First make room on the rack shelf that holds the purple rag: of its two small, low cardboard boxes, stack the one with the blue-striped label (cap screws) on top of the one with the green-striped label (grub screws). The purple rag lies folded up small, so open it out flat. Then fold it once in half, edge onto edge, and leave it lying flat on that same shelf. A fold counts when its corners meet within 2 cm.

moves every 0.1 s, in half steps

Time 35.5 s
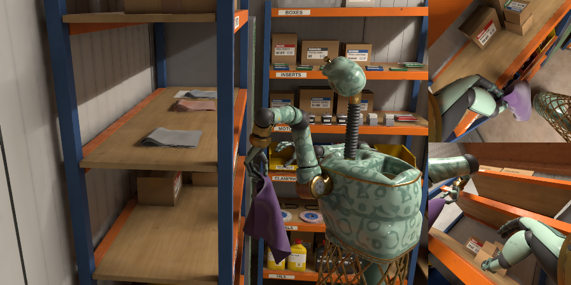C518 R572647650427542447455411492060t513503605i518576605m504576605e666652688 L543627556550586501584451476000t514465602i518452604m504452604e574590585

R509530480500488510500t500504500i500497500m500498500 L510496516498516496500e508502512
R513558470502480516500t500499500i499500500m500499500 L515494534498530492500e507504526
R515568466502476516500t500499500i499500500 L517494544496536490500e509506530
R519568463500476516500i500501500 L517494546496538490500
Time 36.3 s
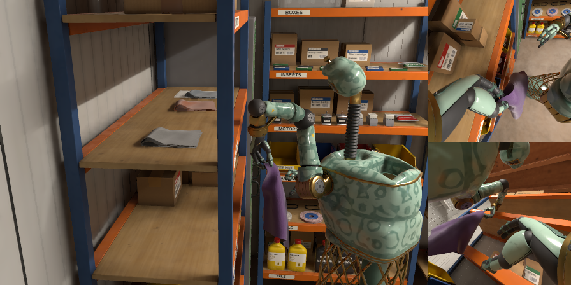C518 R579672635437528427479404481060t513503605i518575605m504575605e659668684 L549624571554578470557439445000t514465602i518452604m504452604e581592594

R515548468502484510500 L519494537498534490500
R509534478502488506500 L517496534498528492500
R506518488 L511498520498516496500
hold
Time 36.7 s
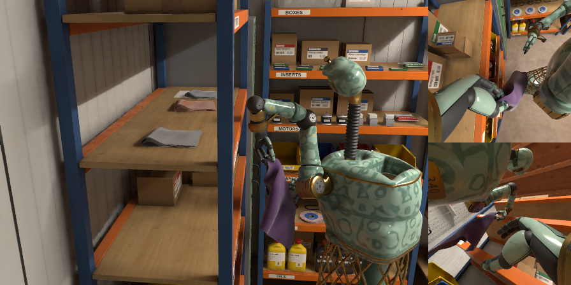C518 R581680630443525422487403478060t513503605i518575605m504575605e655673682 L552623578551574457541435436000t515465602i518452604m504452604e584594598

L502500498502500500500
hold
L502500496
hold
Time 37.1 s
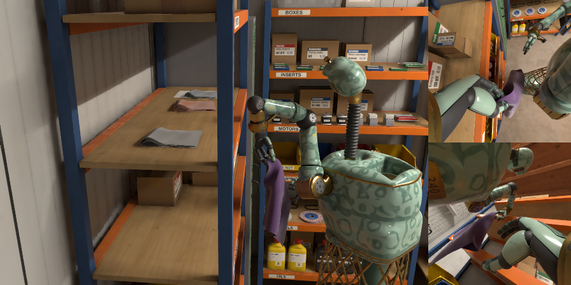C518 R581680629443526422486403478060t513503605i518575605m504575605e655672682 L552623577551575457541435436000t515465602i518452604m504452604e584594597

hold
L500500498
R504498498
hold
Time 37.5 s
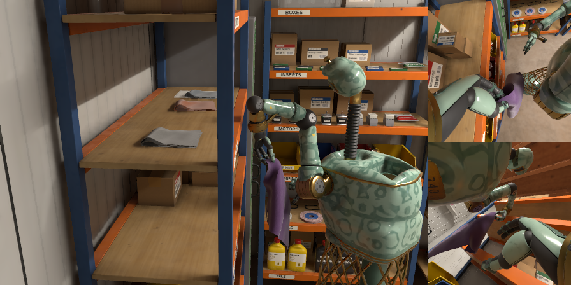C518 R581679630443526422486403478060t513503605i518575605m504575605e655672682 L551623577551575457541435436000t515465602i518452604m504452604e583594597

hold
R502500498
hold
hold
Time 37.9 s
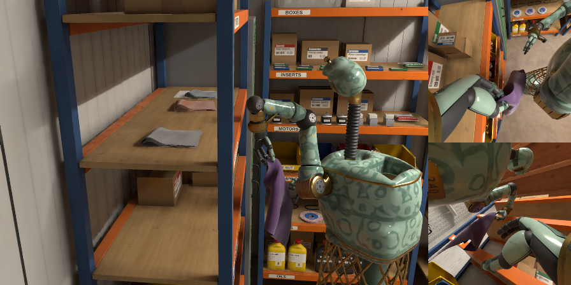C518 R581679629443526422486403478060t513503605i518575605m504575605e655672682 L551623577551575457541435436000t515465602i518452604m504452604e583594597

hold
hold
hold
hold
